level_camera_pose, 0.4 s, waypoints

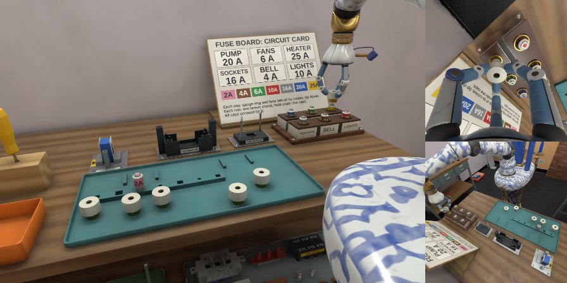R 384 257 894, -1 100 0, -80 -1 -60, 31, tips 0 -23 146, 21 13 146, -20 12 146. Base. Camera 371, -2 43 90, 100 4 0
R596564474499600500420499440031t500500500i500500500m500500500 B500500500

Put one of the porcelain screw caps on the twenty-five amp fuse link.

R596571474499600500420499440016t500518491i478486487m524486486
